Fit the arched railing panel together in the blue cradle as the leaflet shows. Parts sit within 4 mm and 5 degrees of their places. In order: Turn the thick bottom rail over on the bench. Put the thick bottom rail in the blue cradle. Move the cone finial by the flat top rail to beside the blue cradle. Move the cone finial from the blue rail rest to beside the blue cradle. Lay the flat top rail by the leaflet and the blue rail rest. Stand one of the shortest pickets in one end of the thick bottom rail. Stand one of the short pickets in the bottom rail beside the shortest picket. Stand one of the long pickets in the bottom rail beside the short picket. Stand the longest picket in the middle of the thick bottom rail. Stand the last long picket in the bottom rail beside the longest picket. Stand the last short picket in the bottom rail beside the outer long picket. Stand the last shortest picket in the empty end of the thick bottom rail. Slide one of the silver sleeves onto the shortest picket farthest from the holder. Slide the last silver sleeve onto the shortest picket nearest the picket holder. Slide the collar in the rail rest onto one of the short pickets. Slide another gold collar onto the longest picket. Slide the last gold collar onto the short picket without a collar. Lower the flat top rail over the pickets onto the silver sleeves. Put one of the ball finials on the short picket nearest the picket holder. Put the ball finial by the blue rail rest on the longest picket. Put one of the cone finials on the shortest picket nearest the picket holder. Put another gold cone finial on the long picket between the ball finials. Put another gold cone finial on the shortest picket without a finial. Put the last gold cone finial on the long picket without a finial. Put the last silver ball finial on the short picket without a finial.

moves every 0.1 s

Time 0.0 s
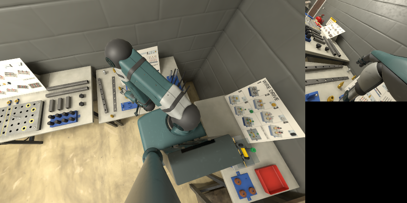C568 R452691334460588527432452556096t515488623i521606624m504606625e470576325

hold
R497499509499501498500
R493497522496503495500
R488496537494506491500
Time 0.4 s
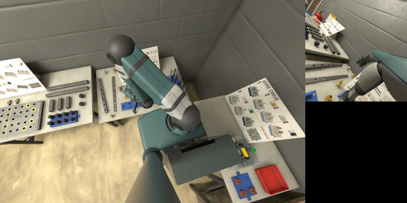C568 R450691340465590525432457559096t515488623i521606624m504606625e473572325

R485495549491507488500
R484494557490507487500
R485493559489507486500
R487493560489506486500
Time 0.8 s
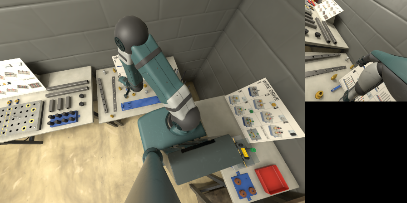C568 R443689362484598514432479570096t515488623i521606624m504606625e484558325

R488493560489506487500
R491493554489505489500
R493495544491504491500
R497497528494503494500
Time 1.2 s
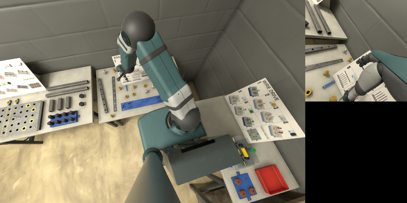C568 R440687381499600501435499576096t515488623i521606624m504606625e489557329

R500499512
hold
R501500500
hold
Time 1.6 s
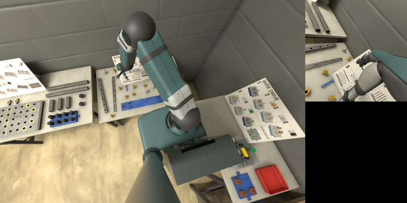C568 R440687383500600500436500577096t515488623i521606624m504606625e489558330

B498500505
B494500518
R500500498 B488500535
R499499497 B483499552
